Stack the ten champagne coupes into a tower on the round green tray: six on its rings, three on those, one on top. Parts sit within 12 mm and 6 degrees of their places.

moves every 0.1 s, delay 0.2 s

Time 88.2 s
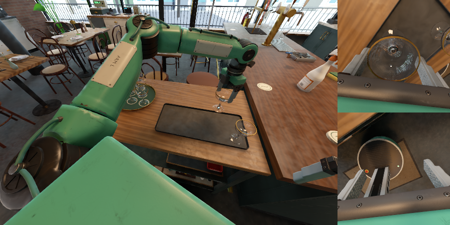C548 R586573257501600500584499446110e651536192 L566595368501600500523500403088e472525353

L445491518500510500500e458507508
L445492517500510500500e459508506
L445492517501510501500e461509504
L446492517501510501500e462510502
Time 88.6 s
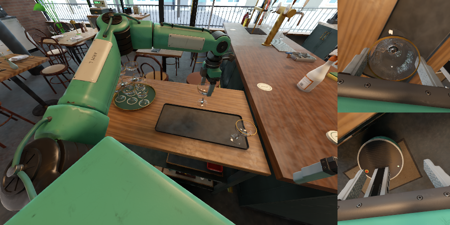C548 R586573257501600500584499446110e651536191 L543591376501600500508499400088e449525356

L446492517500510500500e463510500
L446492516500510500500e464510498
L445492517500510501500e467510496
L446492517500510501500e469512495
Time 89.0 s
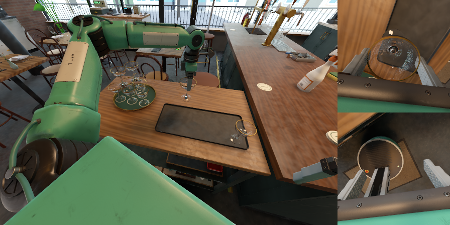C548 R586574257501600500584499446110e652536191 L520588383501600500493500400088e428527355

L446491517500510500500e470512494
L446492516500510500500e473512494
L446492516501510501500e476511493
L446492517501510501500e479511493
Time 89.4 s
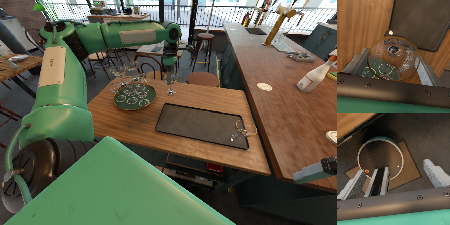C548 R586573257501600500584499446110e652536191 L497585391501600499478500402088e409530350

L446492517500510500500e481511493
L445493517500510500500e483510493
L446495517501510501500e487511495
L449496516501510501500e491508496
